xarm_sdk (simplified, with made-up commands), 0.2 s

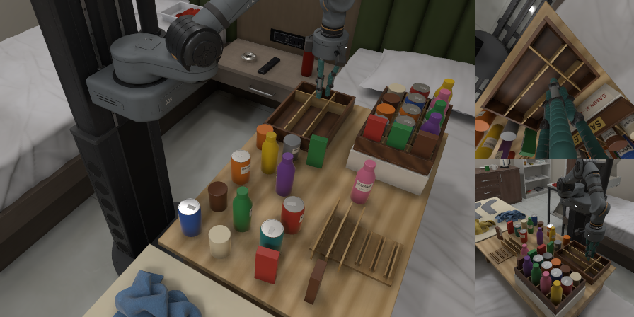R 411 413 891, 1 2 -100, 9 100 2, 21. Base. Camera 719 -603 1562, -38 62 -69, 85 53 0
arm.set_servo_cartesian([411.4, 413.5, 891.1, 179.0, 0.5, 174.9])
arm.set_gripper_position(140)
base.move(0.0, 0.0, 0.0)

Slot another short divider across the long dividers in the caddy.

arm.set_servo_cartesian([426.2, 363.8, 907.1, 179.5, 0.0, 167.1])
base.move(0.0, -0.1, 0.0)
